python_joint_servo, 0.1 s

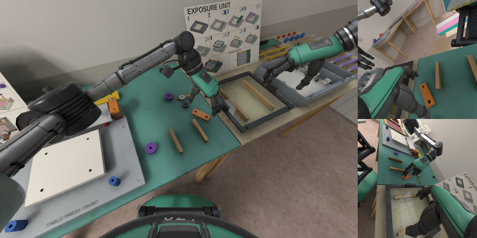R joints 82 77 -65 93 118 -80 -60, 481 -338 159, 1 0 -100, 26 97 0, 82, tips 15 -2 124, 24 95 125, 7 95 125, -10 40 66, -21 39 59. L joints 76 10 -67 71 97 -85 -67, 467 -89 61, 0 -1 -100, 54 84 -1, 90, tips 15 6 125, 24 -99 126, 7 -99 125, -10 -40 66, -21 -39 60. Torso joints 221. Base. Head 0 46. Camera 144 0 440, 57 0 -82, 0 -100 0
right.servo_j([1.431, 1.340, -1.126, 1.625, 2.066, -1.394, -1.047])
right.gripper.move(0.082)
right.move_thumb(0.015, -0.002, 0.124)
right.move_index(0.024, 0.095, 0.125)
right.move_middle(0.007, 0.095, 0.125)
right.move_ring(-0.010, 0.040, 0.066)
right.move_little(-0.021, 0.039, 0.059)
left.servo_j([1.324, 0.166, -1.165, 1.244, 1.688, -1.480, -1.169])
left.gripper.move(0.090)
left.move_thumb(0.015, 0.006, 0.125)
left.move_index(0.024, -0.099, 0.126)
left.move_middle(0.007, -0.099, 0.125)
left.move_ring(-0.010, -0.040, 0.066)
left.move_little(-0.021, -0.039, 0.060)
torso.move(0.221)
base.move(0.000, 0.000, 0.000)
head.move(0.001, 0.808)

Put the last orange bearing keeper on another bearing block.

right.move_ring(-0.010, 0.041, 0.065)
left.servo_j([1.310, 0.166, -1.170, 1.237, 1.678, -1.468, -1.182])
left.move_thumb(0.015, 0.005, 0.125)
left.move_index(0.024, -0.098, 0.126)
left.move_middle(0.006, -0.099, 0.125)
